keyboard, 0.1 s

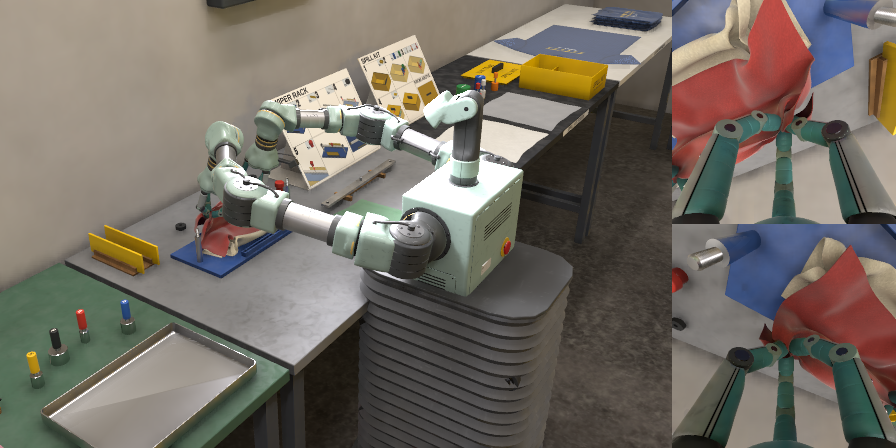R -229 908 1897, -25 95 17, -56 0 -83, 3, tips 0 -2 145, 11 9 142, -10 9 144. L -335 907 1742, -26 95 17, -56 0 -83, 3, tips 0 7 144, 10 -6 143, -8 -5 143. Base. Camera 1822, 0 48 88, 100 0 0

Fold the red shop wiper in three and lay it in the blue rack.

R> d9 f3 s6 z7 L> d9 f3 s6 z6
